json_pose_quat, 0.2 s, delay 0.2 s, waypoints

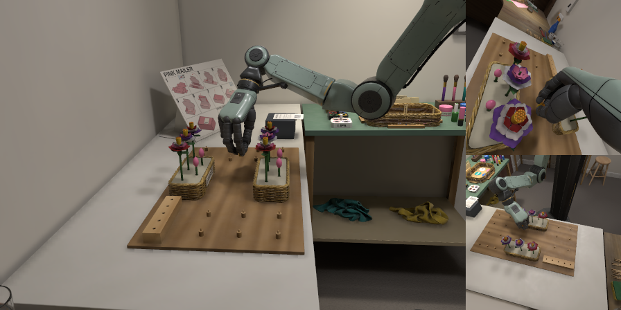R 566 265 885, 0 0 -100, -12 99 0, 4, tips 20 44 148, 30 66 150, 8 67 150, -14 51 70. Base. Camera -197 1060 1261, 67 -66 -34, -72 -70 -4
{"arm": {"position": [0.566, 0.265, 0.885], "rotation": [0.002, -0.061, 0.998, -0.001], "gripper": 0.004, "thumb": [0.020, 0.044, 0.148], "index": [0.030, 0.066, 0.150], "middle": [0.008, 0.067, 0.150], "ring": [-0.014, 0.051, 0.070]}, "base": [0.000, 0.000, 0.000]}

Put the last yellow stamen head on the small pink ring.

{"arm": {"position": [0.562, 0.265, 0.915], "rotation": [0.001, 0.091, 0.996, -0.001], "gripper": 0.000, "thumb": [0.020, 0.048, 0.147], "index": [0.030, 0.064, 0.149], "middle": [0.008, 0.065, 0.149], "ring": [-0.014, 0.051, 0.069]}}
